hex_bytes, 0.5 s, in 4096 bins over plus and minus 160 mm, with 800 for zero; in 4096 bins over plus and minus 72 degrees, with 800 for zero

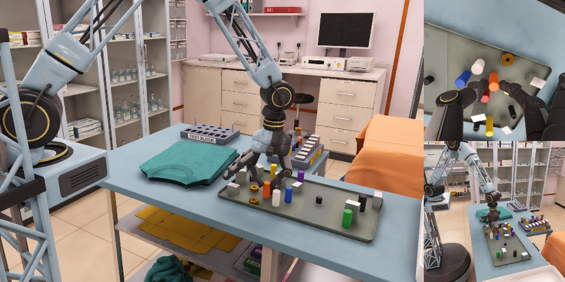R 171 473 941, -4 100 2, -96 -4 27, 17, tips 0 -22 175, 30 123 159, 0 18 177, -30 123 159. Base. Camera 537, 0 34 94, 100 0 0

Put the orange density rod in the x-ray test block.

3D7A41585805804863FDC80084A7E380077A8568007B17D480077A856800800800
